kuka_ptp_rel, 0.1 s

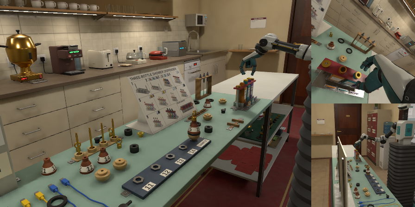R joints 18 40 86 35 -68 7, 518 -498 205, 0 -1 -100, 99 -16 0, 40, tips 15 19 124, 24 74 125, 6 74 125, -10 40 66, -22 39 59. Torso joints 459. Base. Camera 59 958 459, 61 -74 -29, -77 -63 -3

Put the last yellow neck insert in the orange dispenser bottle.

PTP_REL {A1 -0.88, A2 0.53, A3 1.41, A4 0.16, A5 -0.26, A6 1.00}
GRIP(40.8)
